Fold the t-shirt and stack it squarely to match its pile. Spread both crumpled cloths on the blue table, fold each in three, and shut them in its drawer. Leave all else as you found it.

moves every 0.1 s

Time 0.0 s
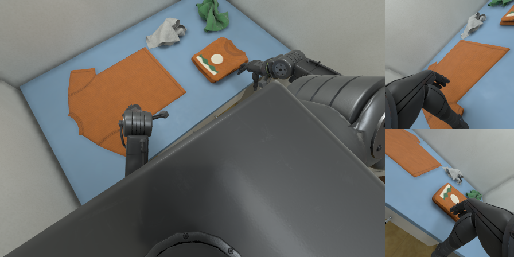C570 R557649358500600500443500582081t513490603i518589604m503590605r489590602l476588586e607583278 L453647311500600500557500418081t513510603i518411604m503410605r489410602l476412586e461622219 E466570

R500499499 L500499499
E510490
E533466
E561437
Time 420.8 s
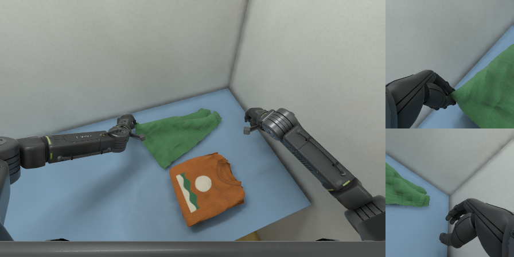C555 R555634349499599514495486599028t512519604i518559605m504560606r490560602l477561591e602605259 L432659365495593537515537408000t510465605i521462604m502457606r489462603l477461592e396580283 E500554

hold
hold
L500499499
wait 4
L501499499
hold
hold
R496499498
R493499497
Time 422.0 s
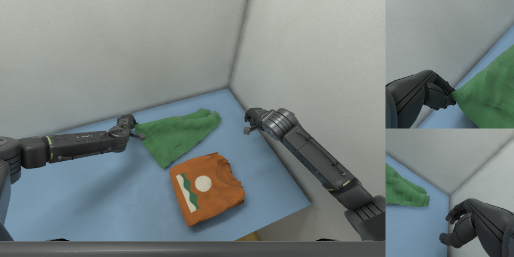C555 R555634349499599514495486599028t512519604i518559605m504560606r490560602l477561591e602605259 L432658365494593537515538409000t510465605i521462604m502457606r489462603l477461592e396581283 E500554

R487499495
R483500494499500500500
R478500492
R475500491
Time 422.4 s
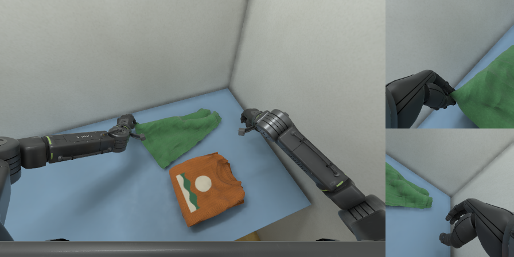C555 R550634347499599513495487599028t512519604i518559605m504560606r490560602l477561591e599607260 L432658365494593537515538409000t510465605i521462604m502457606r489462603l477461592e396581283 E500554

R470500489499500500500
R466500488499500500500
R462502487498500500500
R459502487498500500500
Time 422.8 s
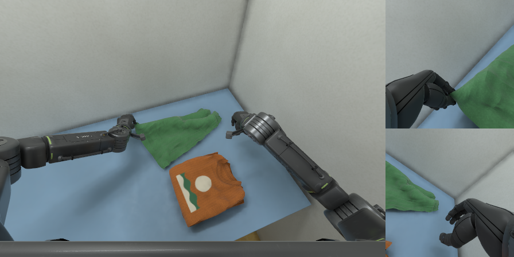C555 R540635344500599512495488599028t512519604i518559605m504560606r490560602l477561591e593610262 L432658365494593537515538409000t510465605i521462604m502457606r489462603l477461592e396581283 E500554

R456503486498500500500
R454502486e486496525
R452502486498499501500e507465551
R455503486e517437573
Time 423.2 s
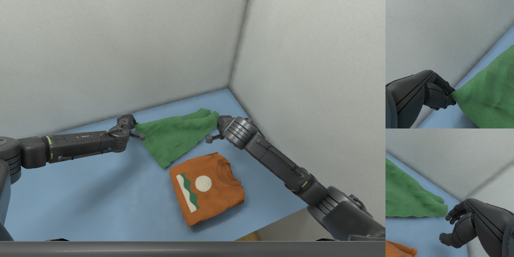C555 R525636340499599510495490599028t512519604i518559605m504560606r490560602l477561591e587611269 L432658365494593537515538409000t510465605i521462604m502457606r489462603l477461592e397581284 E500554

R460506487497500500500e509426579
R463508487497501500500e492428572
R463508487496502500500e475437563
R460507487496502500500e462447553
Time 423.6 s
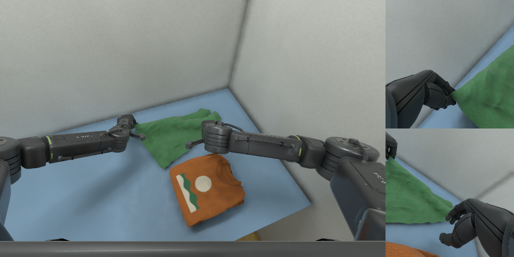C555 R510638335499600508495492600028t512519604i518559605m504560606r490560602l477561591e587589292 L432659365494593537515537409000t510465605i521462604m502457606r489462603l477461592e396581283 E500554

R457508487496501499500e453459543
R454509488495501499500e447471533
R452511488495501500500e445483523
R451513488495501500500e445491516
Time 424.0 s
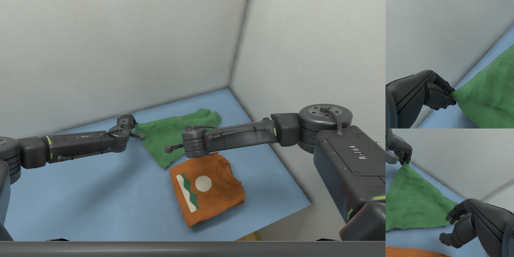C555 R496641331500600503496497600028t512519604i518559605m504560606r490560602l477561591e571578304 L432658365494593537515537409000t510465605i521462604m502457606r489462603l477461592e397581283 E500554

R453514488496501500500e445493511
R455516488496501500500e446492508
R461517490496501500500e450491505
R466518491496501500500e458499500
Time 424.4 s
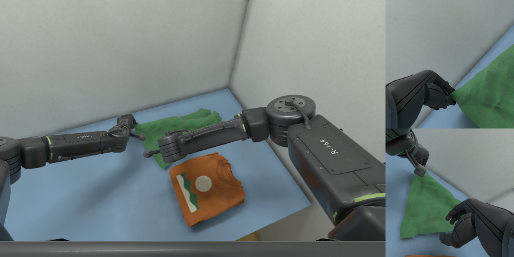C555 R481646328500600498497502600028t512519604i518559605m504560606r490560602l477561591e553576307 L432659365494593537515537409000t510465605i521462604m502457606r489462603l477461592e397581283 E500554

R474519493497501500500
R480521495498501501500e478518491
R485522496e485526488
R488522497e490530485
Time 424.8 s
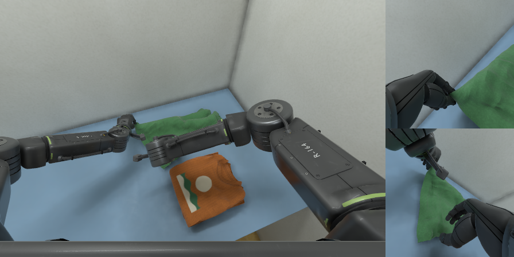C555 R473653326500600495499505600028t512519604i518559605m504560606r490560602l477561591e545580305 L432659365494593537515537409000t510465605i521462604m502457606r489462603l477461592e397581283 E500554

R491522497e493531484
R493520497500500500500e495529484
R496519498e496524486
R498516498e497520488
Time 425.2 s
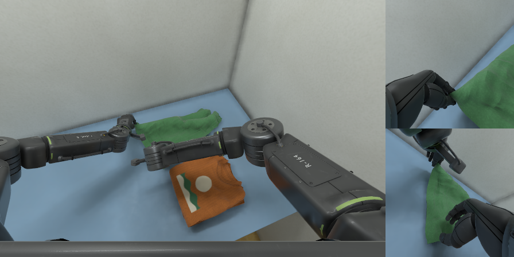C555 R470659326500600495499505600028t512519604i518559605m504560606r490560602l477561591e543589300 L432659365494593537515537409000t510465605i521462604m502457606r489462603l477461592e397581283 E500554

R500513499e498516490
R500510499e499513491
R501506499
R501503499
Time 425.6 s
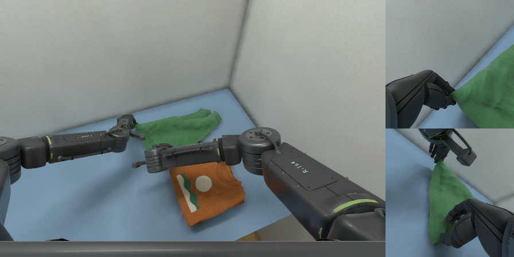C555 R470664326500600495499505600028t512519604i518559605m504560606r490560602l477561591e542594297 L432658365494593537515537409000t510465605i521462604m502457606r489462603l477461592e397581283 E500554

hold
hold
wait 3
R502499499
R503499499
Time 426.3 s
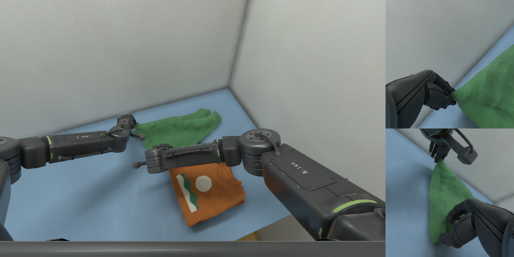C555 R470664326500600495499505600028t512519604i518559605m504560606r490560602l477561591e542594297 L432659365494593537515537409000t510465605i521462604m502457606r489462603l477461592e397581283 E500554

hold
hold
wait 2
R500503499
R500507499e498508494
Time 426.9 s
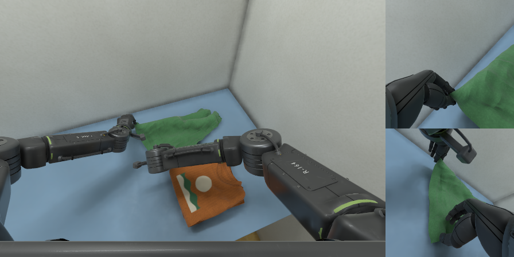C555 R471665326500600495499505600028t512519604i518559605m504560606r490560602l477561591e543594297 L432659365494593537515537409000t510465605i521462604m502457606r489462603l477461592e397581283 E500554

R499512499e497512491
R499514498e497514489
R500514498499500500500e496513489
R500512498e497511490
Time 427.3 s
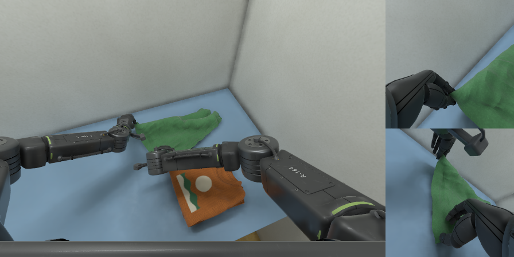C555 R470669325500600494499506600028t512519604i518559605m504560606r490560602l477561591e542598294 L432658365494593537515537409000t510465605i521462604m502457606r489462603l477461592e397581283 E500555

R500508499
R500504499
hold
hold
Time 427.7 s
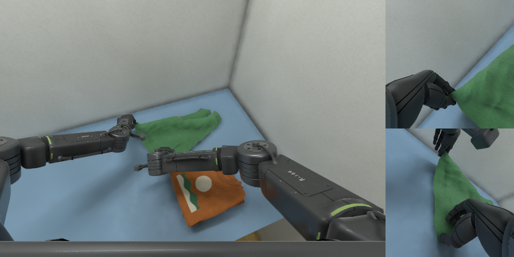C555 R470671326500600494498506600028t512519604i518559605m504560606r490560602l477561591e541600293 L432658365494593537515537409000t510465605i521462604m502457606r489462603l477461592e397581283 E500554

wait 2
R501500499
R501501499
hold
R501501499
R501501499
hold
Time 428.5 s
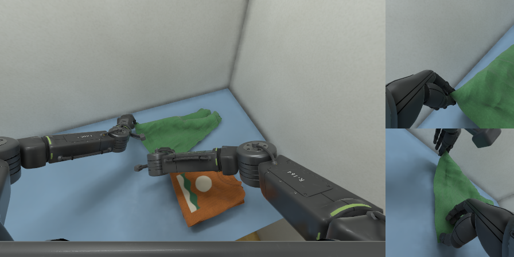C555 R470671326500600494498506600028t512519604i518559605m504559605r490560602l477561591e541600292 L432658365494593537515538409000t510465605i521462604m502457606r489462603l477461592e397581283 E500554

hold
Rt500502501i500497500m500497500r500498500l500497500
R501501499502500500500t500504500i500495500m500495500r500496500l500495500
R501502500503500500500t500504500i500495500m500495500r500496500
Rt500505500i500495500m500495500r500496500l500495500
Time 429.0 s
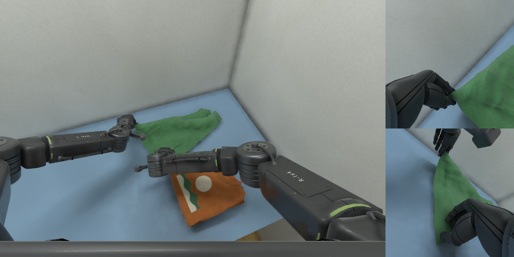C555 R470672326500600496498504600020t512523604i518555605m504555605r490556602l477557591e541600292 L432659365494593537515537409000t510465605i521462604m502457606r489462603l477461592e397581283 E500554

R501501501502500500500t500504500i500495500m500495500r500496500l500496500
R501501502t500504500i500495500m500495500r500496500l500496500
R501501502t500505500i500495500m500495500r500496500l500496500
R501502503t500505500i500495500m500495500r500496500l500496500
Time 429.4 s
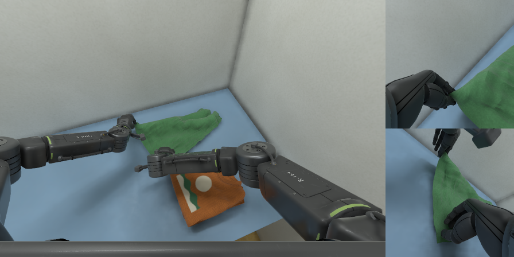C555 R470672327500600497498503600009t513527605i518549605m504549605r490552602l477552591e541600292 L432659365494593537515537409000t510465605i521462604m502457606r489462603l477461592e397581283 E500554

Rt500505500i500495500m500495500r500496500l500496500
Rt500505500i500495500m500495500r500496500l500496500
R501501500t500506500i500495500m500495500r500496500l500496500
Rt500506500i500495500m500495500r500496500l500496500
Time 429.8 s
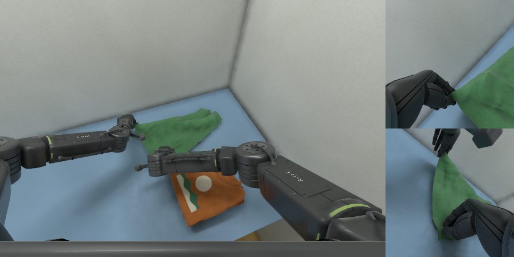C555 R470672327500600497498503600000t512531605i518544606m504544605r490547602l477548592e540600292 L432658365494593537515538409000t510465605i521462604m502457606r489462603l477461592e397581284 E500554

Rt500507500i500495499m500495500r500495500l500496500
R502502500t500507500m500495500r500495500l500496500
Rt501508498i499499499m500499499r500494500l500495500
Rt501513496i499494498m500496498r500495500
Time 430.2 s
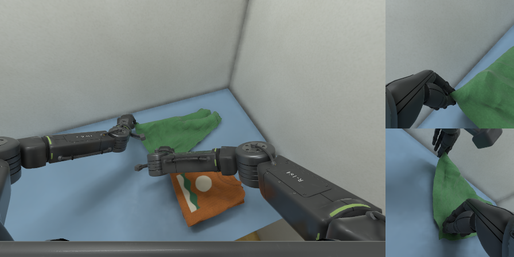C555 R470672327500600497498503600000t512535606i518542605m504540606r489541602l477542592e540600292 L432658365494593537515538409000t510465605i521462604m502457606r489462603l477461592e397581284 E500554

Rt502518494i499491497m500495498
Rt502518494i499490496m500494498
Rt502517494
Rt503517494i498490496
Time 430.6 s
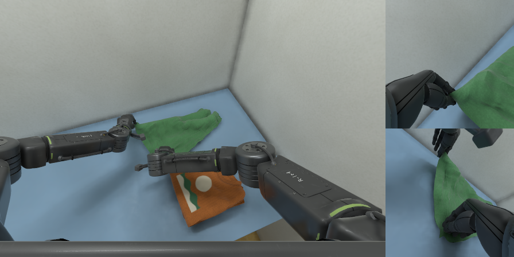C555 R470672327500600497498503600000t511538605i519541605m503538605r489538602l477540592e540600292 L432659365494593537515538409000t510465605i521462604m502457606r489462603l477461592e397581284 E500554

hold
Rt503517494
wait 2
R501497499
R501495499e503502499
R501494500e503503498
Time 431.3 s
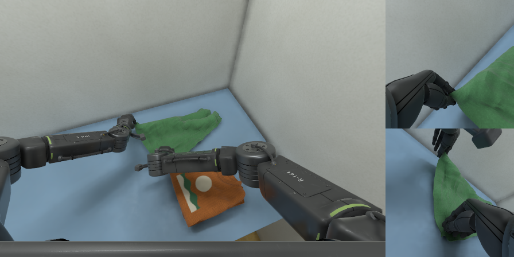C555 R470671327500600497498503600000t511538605i519541605m502538606r489538602l477540592e541600292 L432658365494593537515537409000t510465605i521462604m502457606r489462603l477461592e397581283 E500554

Re502502498
Ri497490496
R501499499
hold
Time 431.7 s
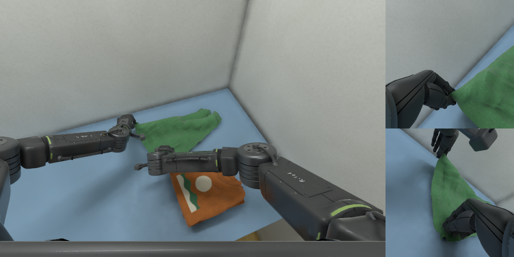C555 R470670327500600497498503600000t511538605i517541605m502538606r489538602l477540592e541601292 L432658365494593537515538409000t510465605i521462604m502457606r489462603l477461592e397581283 E500554

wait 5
R501498499
R501497499t503508497i500496498m501502499r499506501l498505501e501503497
R501496499t502488501i501511501m501515501r499514502l497516502e502505496
R501495499t502475501i501521501m500524500r500525501l499525501e502506495
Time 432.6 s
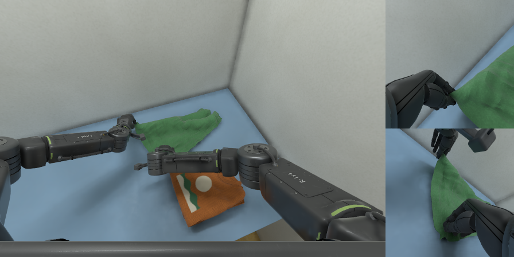C555 R470670327500600497498503600000t511538605i517544606m503542606r489543603l476545593e542601291 L432658365494593537515537409000t510465605i521462604m502457606r489462603l477461592e397581283 E500554

R500495499501500501500t502476500i500522500m499523500r500523500
R500494499t501482499i500516499m501514499r501515499
R500494499m501507499r501507499l502506498
R501494499l501504499
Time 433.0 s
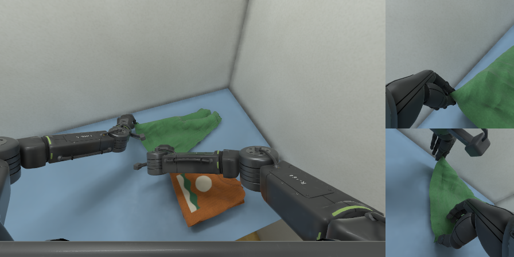C555 R469668327500600498498502600039t513514605i517565605m503565605r489566603l476566593e542602290 L432658365494593537515537409000t510465605i521462604m502457606r489462603l477461592e397581283 E500554

R501495499
R501496499m500501500
hold
hold
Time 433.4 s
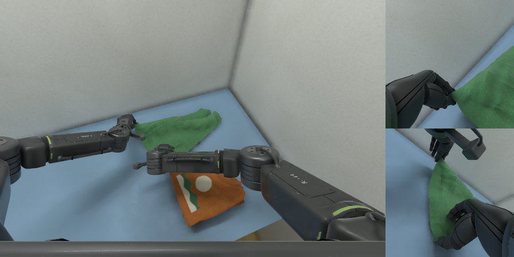C555 R469667327500600498498502600041t513512605i517566605m503566605r490567603l477569592e543602291 L432658365494593537515537409000t510465605i521462604m502457606r489462603l477461592e397581283 E500554

hold
R501501500501500500500
R500504500
R500507500
R500508499501500500500e495506493
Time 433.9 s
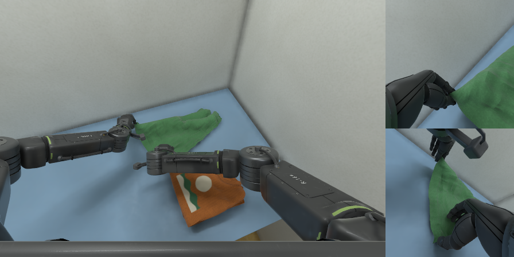C555 R469668328500600499498501600042t513512605i517566605m503566605r490567603l477569592e542602290 L432658365494593537515537409000t510465605i521462604m502457606r489462603l477461592e397581283 E500554

R500508499e496508491
R500508499e496509490
hold
hold
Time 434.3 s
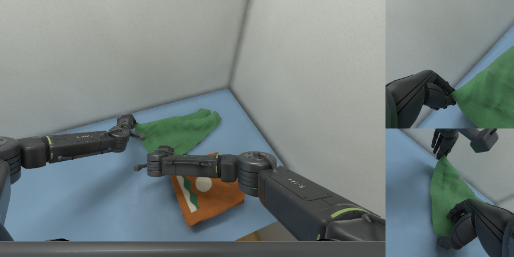C555 R469671328500600499499501600042t513512605i517566605m503566605r490567603l477569592e541605288 L432659365494593537515537409000t510465605i521462604m502457606r489462603l477461592e397581283 E500554

hold
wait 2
R501500499
R501501499
R501502499
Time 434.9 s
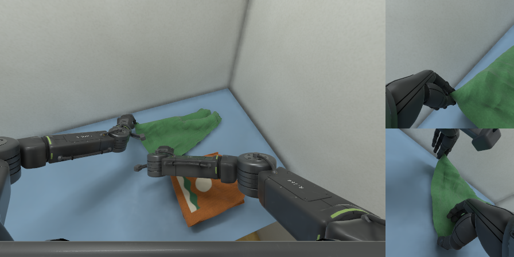C555 R469671328500600499499501600042t513512605i517566605m503566605r490567603l477569592e541605287 L432658365494593537515537409000t510465605i521462604m502457606r489462603l477461592e397581283 E500554

hold
R501501499
R501501499
hold
R501502499
hold
Ri500501500
Rt499500500
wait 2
Rt500505500i500495501m500496501r500495500l500496500
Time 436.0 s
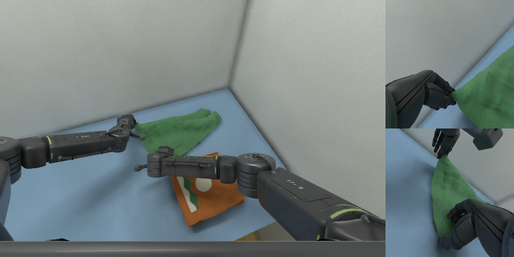C555 R469672328500600499499501600042t512512605i517566605m503566605r490567603l477569592e541605287 L432659365494593537515538409000t510465605i521462604m502457606r489462603l477461592e397581284 E500554

R501502501i500495500
R501502502m500495500r500494500l500496500
R501502502t500505500i500494500m500495500r500494499l500496500
R502502502t500505500i500495500m500495500r500494499l500496500
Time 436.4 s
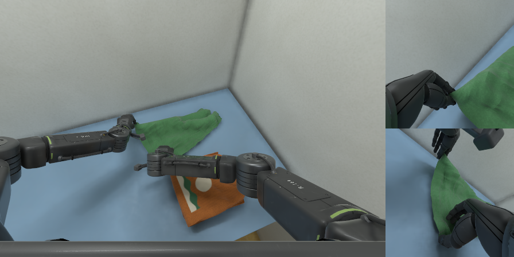C555 R469672329500600499498501600032t512516605i517561605m503561605r490559602l477563592e540605287 L432658365494593537515538409000t510465605i521462604m502457606r489462603l477461592e397581284 E500554

R502502503i500495500m500495500r500494500l500496500
Rt500505500i500494500m500495500l500496500
R502503503t500505500i500495500m500495500r500496500l500496500
R501502503t500506500i500495500m500495500r500495500l500495500
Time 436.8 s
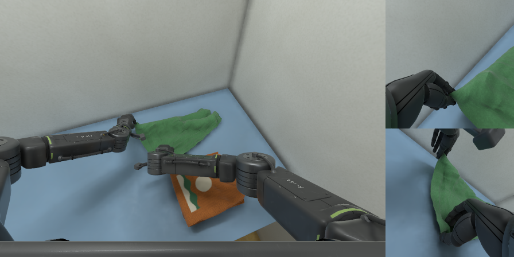C555 R469672330500600499498501600023t512520605i517555605m503556605r490554602l477559592e540605288 L432658365494593537515538409000t510465605i521462604m502457606r489462603l477461592e397581284 E500554

R501502503t501506500i500494500m500495500r500495500l500495500
R501502503t501506500i500495500m500495500r500495500l500495500
R502503503t501507500i500494500m500495500r500495500l500494500
Rt501507500i500494500m500495500r500495500l500495500
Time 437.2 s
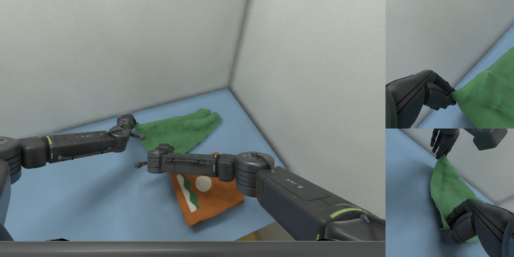C555 R468672331500600499498501600011t512525605i517548606m503549605r490548602l477552592e540605288 L432658365494593537515538409000t510465605i521462604m502457606r489462603l477461592e397581284 E500554

R502502501t500507500i500494500m500495500r500495500l500494500
Rt500508499i500493499m500495500r500495500l500494500
Rt500505499i500493498m500494499r500494500l500494500
R502503500t500503499i500494498m500493499r500494500l500494500
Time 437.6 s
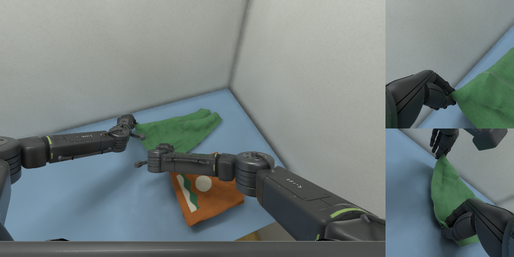C555 R469672331500600499498501600003t512528606i517543606m503546606r490542603l477546592e539605288 L432658365494593537515538409000t510465605i521462604m502457606r489462603l477461592e397581284 E500554

Rm500493499l500494500
Rt500505499i500497499m501497499
Rt500511497i500499499
Rt501516495i499496498m501498498
Rt502519494i499494498m500496498
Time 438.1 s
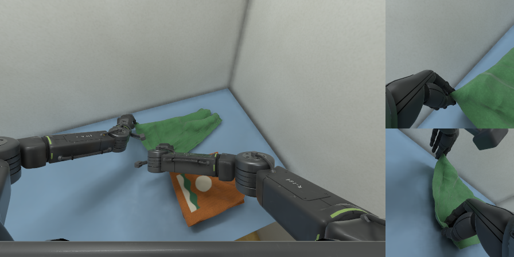C555 R469672331500600499498501600000t513530605i518542605m504543606r490538602l477540592e539605288 L432658365494593537515538409000t510465605i521462604m502457606r489462603l477461592e397581284 E500554

hold
Rm500496498
Ri499491497
R502501499t502517494m501495498
R503497499502499500500 L501496500
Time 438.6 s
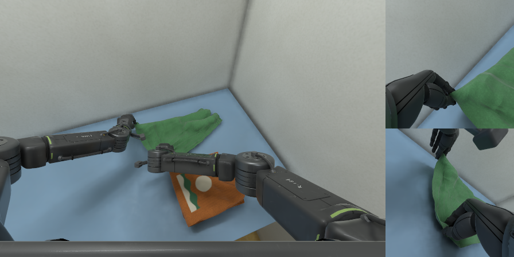C555 R469672331500600499498501600000t512531605i517542606m503542606r490538603l477540592e539605288 L432658365494593537515538409000t510465605i521462604m502457606r489462603l477461592e397581284 E500554

R504491498 L501493500
R505483498504498500500i500491497 L501489499
R505478497504498500500 L501487499
R505477497504498500500 L501487499
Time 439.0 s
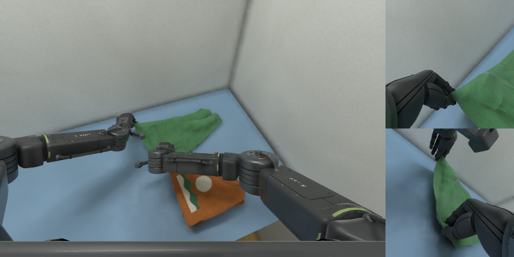C555 R470668331500600502497498600000t512531605i517542606m504542606r490538602l477540592e543604289 L432656365494593537515537409000t510465605i521462604m502457606r489462603l477461592e396579283 E500554

R505480497503498500500 L500488499
R503486498
hold
R501497499501500500500
